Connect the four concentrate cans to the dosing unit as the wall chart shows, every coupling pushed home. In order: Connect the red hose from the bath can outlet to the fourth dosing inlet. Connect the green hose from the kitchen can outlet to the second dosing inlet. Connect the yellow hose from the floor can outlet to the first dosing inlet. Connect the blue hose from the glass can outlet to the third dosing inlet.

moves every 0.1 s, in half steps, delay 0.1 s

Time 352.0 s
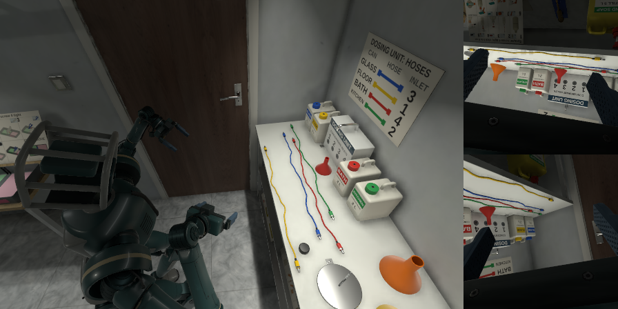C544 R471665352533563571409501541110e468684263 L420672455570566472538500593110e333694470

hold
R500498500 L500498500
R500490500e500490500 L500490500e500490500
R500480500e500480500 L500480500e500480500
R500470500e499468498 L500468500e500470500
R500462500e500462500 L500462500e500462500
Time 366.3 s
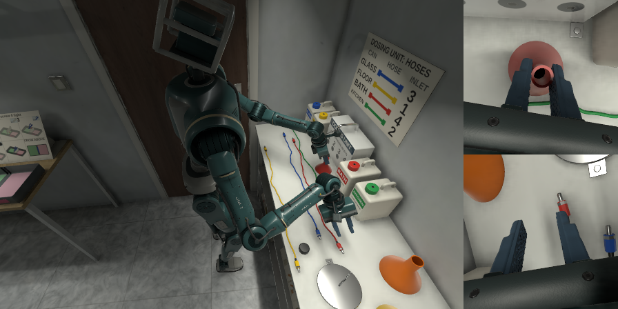C544 R582695340535585460406534492034e498666329 L600703438542591495488500401020e516654485

L477500504
L479500503
L485500501
hold
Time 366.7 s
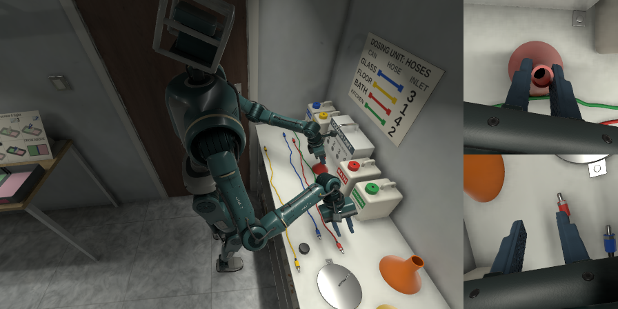C544 R582695340535585460406534492034e498666329 L596703439542591495488500401020e514657487

hold
hold
R500500500500500500496 L499500498500500500518
hold
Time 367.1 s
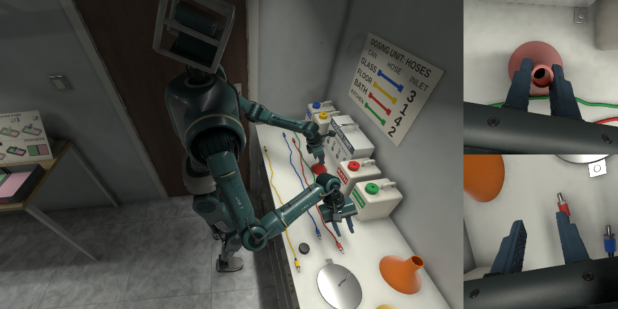C544 R582695340535585460406534492034e498666329 L595703439542591495488500401020e513657488

hold
hold
L498494501
L496480500
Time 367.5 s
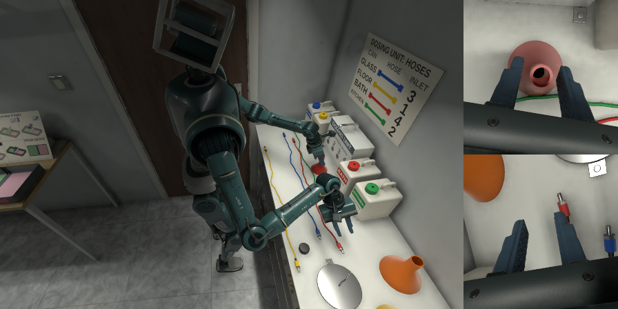C544 R582695340535585460406534492030e498666329 L595703439542591495488500401038e513657488

L490464503500496500500
R500502500 L483450507500492500500
R500504500499500503504 L478454519499482498496
R499508503500500504500 L476472536499468498500
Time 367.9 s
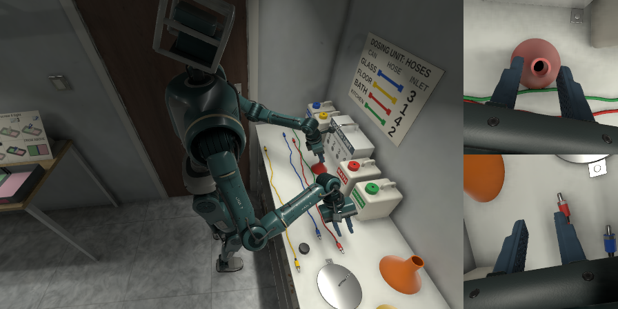C544 R582695340535585460406534492030e498666329 L593696439542591496490500400038e513657490

R499510503499500507500 L476492552498454496500
R501514502500500509500 L475504559498448496500e478518519
R501514502499500507500 L476514561498444496500
R501514502499498507500 L479516562500444496500
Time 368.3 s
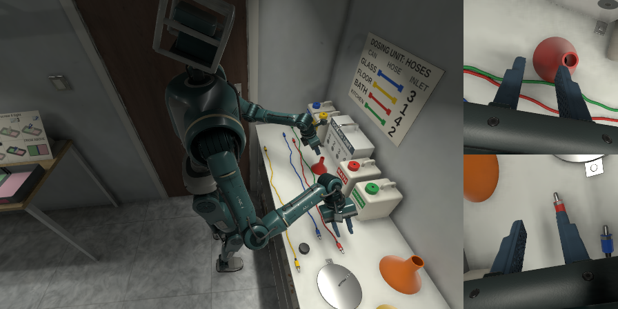C544 R582697340531586460405530492034e499666330 L588693449544590507520498402034e509660493

R501514502499498507500 L481518561500444496500
R501514502500500509500 L481520561498444496500
R499514503500500509500 L480520559498442496500
R500512504499500507500 L480520559499444498500
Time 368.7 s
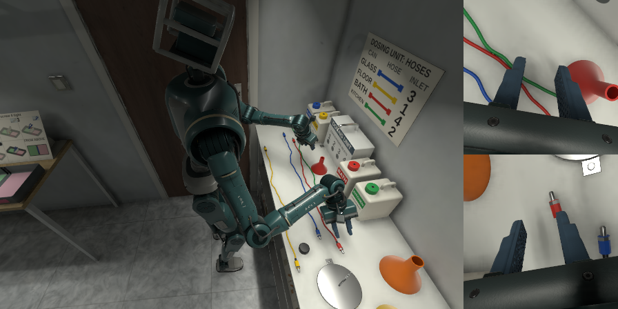C544 R582700340526588460403524491034e501666331 L584697462540588524557496418034e504664494

R499512503499500507500 L479522557501444497500
R501514502498500508500 L481522558500444496500e490506499
R501514502499498510500 L481522558500444496500
R501514502500498509500 L481520561498444496500
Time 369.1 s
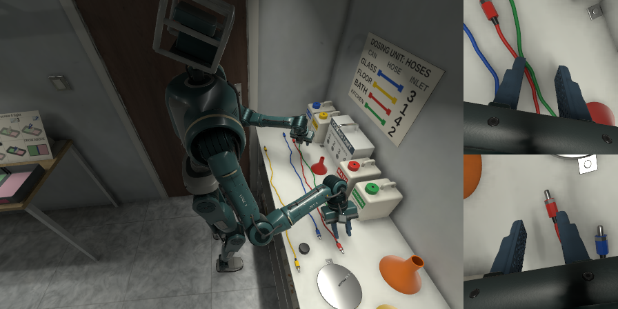C544 R582703341521589459402519491034e503666333 L579701474530588537585493448034e501667493

R499512503499500507500 L480520559498444496500
R499512503499500507500 L480518559498444496500
R502510504501500506500 L483516548501452497500
R501510502500500504500 L487512534501466497500
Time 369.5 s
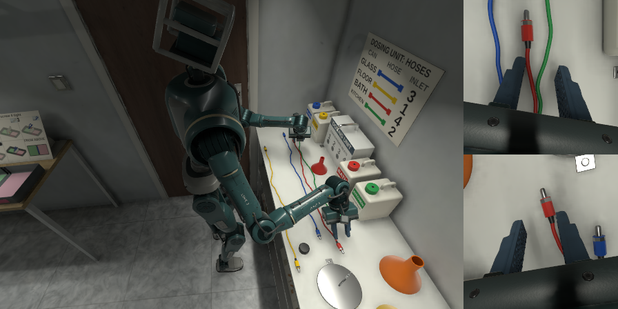C544 R582706341515590459401512490034e506666335 L575706488513588546599490491034e500668492

R500506500499500503500 L493506520499480498500
L496502509
L499500503500498500500
hold
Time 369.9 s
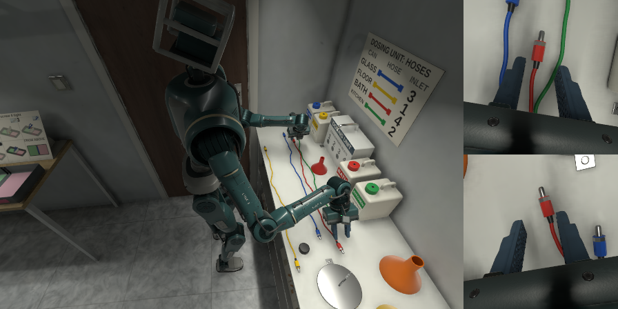C544 R582707341514590459401510490034e506666335 L574707492508588547599489504034e499668492

hold
R499512494500496504497 L499510507500498504497
R498526488499490510500 L499520514501498511500
R497538481498488513500 L502528520499496514500
R497542481498488513500 L500532521499496514500
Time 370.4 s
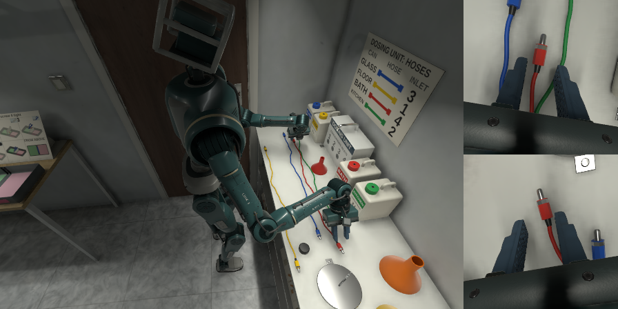C544 R582709340512590459401507487031e506666335 L573709493504588548600493505031e500667492

R499540485499490510500 L500534516500498509500
R500534491 L499532510500500504500
R501522497 L500522504
R500514500 L499512503
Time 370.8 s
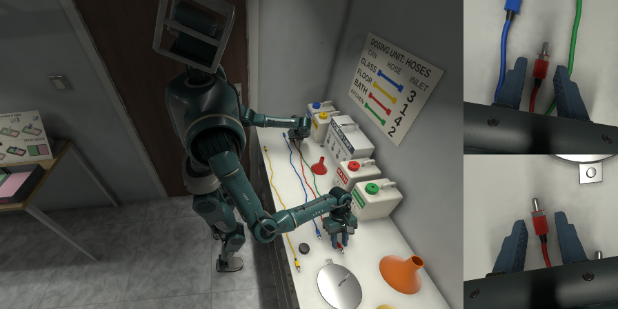C544 R582718337508591459402500480031e506666335 L573716497496588547600500507031e503666491

hold
hold
hold
R500506500500500500468 L500502500500500500469
hold
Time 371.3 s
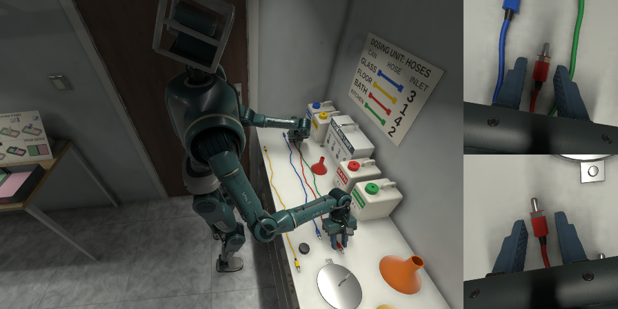C544 R582719337508591458402500480032e506666335 L573717497497588547600500507031e503666491

hold
hold
hold
hold
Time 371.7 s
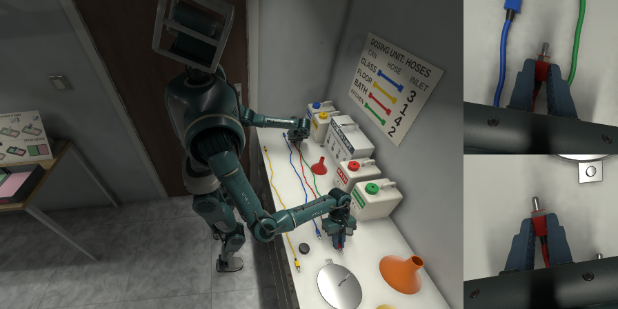C544 R582719337508590458402500480014e506666335 L573717497497588547600500507014e503666491

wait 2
R503492501 L504488498
R503476505504502498500 L504472495500502500500e501496511
R507452512513508495500 L504448491496512497500
R510438522522514490500e505492493 L503432485493522495500
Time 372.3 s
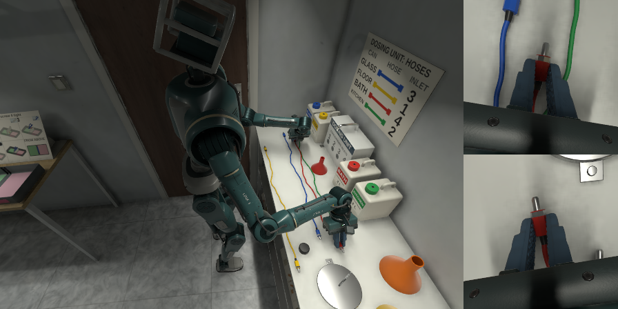C544 R582714338509592462402502482014e507666335 L574711496499588547600499503014e503666493

R517436532534520486500 L507428476490534494500
R523442538542524481500 L510434467489544492500
R526444543547526481500 L513444457488548491500
R526446543547528481500 L514450447489548488500
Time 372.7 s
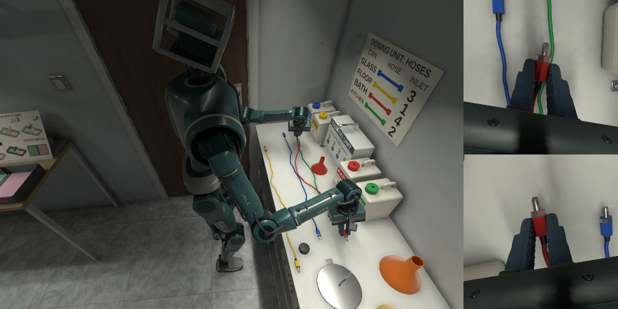C544 R586703345515597483401515499014e507665335 L575699491515591539598493479014e500666497

R526446547549528480500 L517458436489548488500
R526448547546528480500 L521466429489546488500
R527448549546528480500 L523472421489546488500e507496501
R527448549547528481500 L526474418489546488500
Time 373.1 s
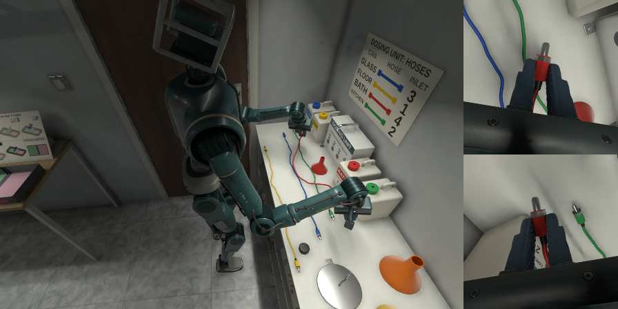C544 R591691354528595511406524525014e507668341 L579690477533591523584483448014e499667498

R527448549547528481500 L527480417490546490500
R528448551548528479500 L532484412490548490500
R528450551548528479500e490516549 L536490412489548488500
R527450549546528480500 L540492414489546488500
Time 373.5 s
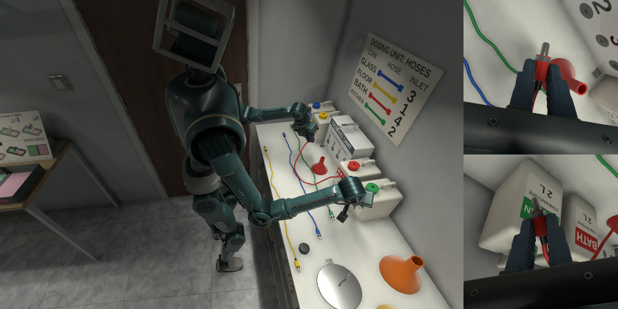C544 R598679367548579537420523555014e507672353 L586686457546589500556471422014e503665495

R528448551546528480500 L543494420491546487500
R529450553549528480500 L546496422491546487500
R528450551547528481500 L551500431491546487500
R526452547542526481500 L552500440492544489500
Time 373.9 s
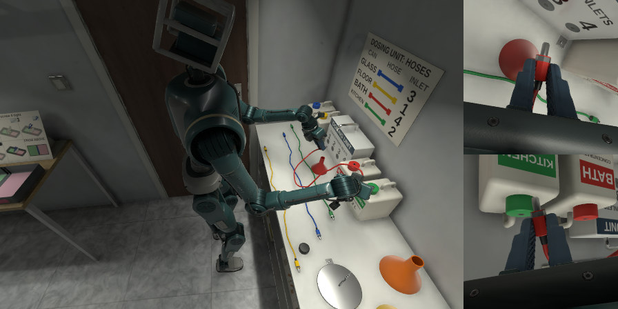C544 R604668377567556549436510576014e505675367 L596686440550584478525462411014e508662491

R521464539533520485500 L542502459492534490500
R514474526524514489500 L530500472493524492500
R508486514513508495500 L517502489498512496500
L505500497499504498500
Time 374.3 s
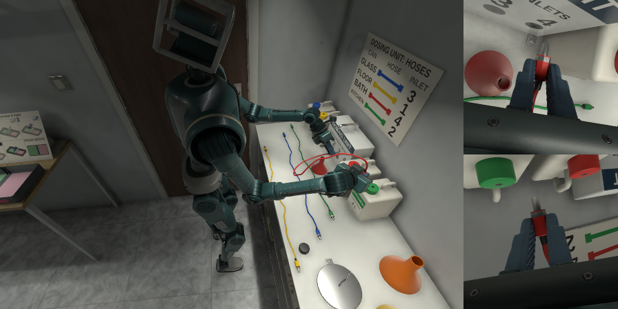C544 R607662383576542550445501584014e503675376 L602686434549580466506458410014e511659489

hold
hold
L500500500
hold
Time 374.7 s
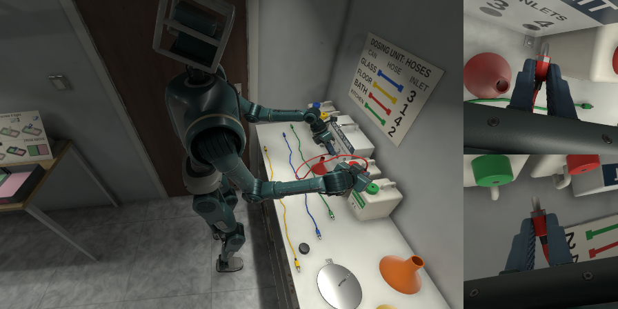C544 R608662383577541549446500584014e503675377 L602686434549580466506458410014e512658489

hold
hold
hold
hold
hold
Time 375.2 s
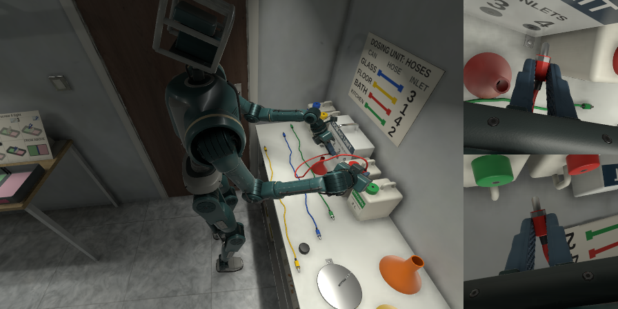C544 R608662383576541549446500584014e503675377 L602686434549580466506458410014e512658489

hold
hold
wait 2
R502502517 L504508498
R508504536 L509518495
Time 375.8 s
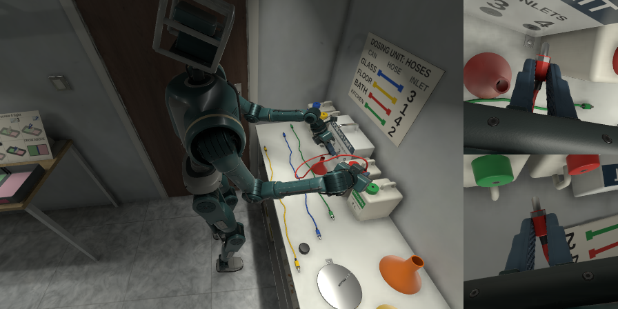C544 R608662384577541549446500584014e503675377 L603686434549580466506458410014e512658489

R512506560 L513530491
R517506573e498498522 L515540490502500499500
R517506577e498500508 L516544491501500497500
R514510568e500500500 L516542491
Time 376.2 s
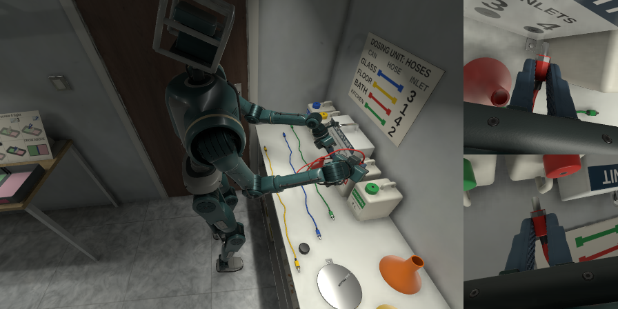C544 R610663397576541549446501584014e503674382 L605693432549580466505458409014e512658486

R509514550e498500501 L513542495
R507518533e497502495 L511540499
R504516520e497502495 L506534499
R502514512501500502500 L503524501
